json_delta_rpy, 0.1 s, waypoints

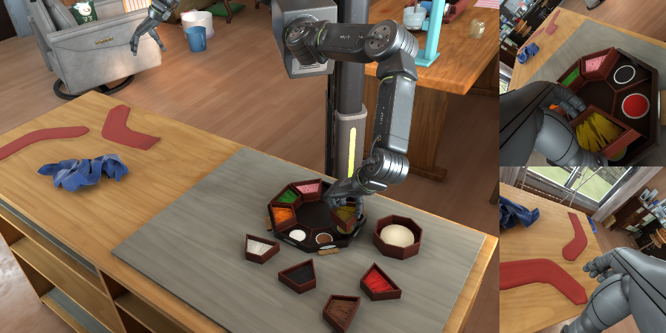R 565 -59 1135, 0 0 -100, 100 0 0, 81, tips 13 -10 103, 18 89 104, 3 90 105, -11 90 102, -24 88 86. L 66 630 933, 0 1 -100, -72 69 1, 52, tips 13 -6 105, 20 -71 105, 5 -71 105, -8 -35 48, -18 -34 43. Base. Camera 312 1418 1681, -3 -80 -59, -99 10 -9

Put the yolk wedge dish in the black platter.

{"right": {"position": {"x": -0.1, "y": 0.2, "z": 0.1}}, "left": {"position": {"x": -0.2, "y": 0.2, "z": -15.9}, "rotation": {"roll": -0.3, "pitch": 0.0, "yaw": -0.2}, "grip": 0.48, "thumb": {"thumb_x": 0.9, "thumb_y": -16.5, "thumb_z": -1.3}, "index": {"index_x": -1.1, "index_y": 6.7, "index_z": 0.5}, "middle": {"middle_x": -0.2, "middle_y": 8.5, "middle_z": -1.7}, "ring": {"ring_x": -0.1, "ring_y": -0.1, "ring_z": -0.3}, "little": {"little_x": 0.3, "little_y": 0.0, "little_z": 0.0}}, "base": {"forward": 0.7, "left": -0.4, "turn_left": 0.0}}
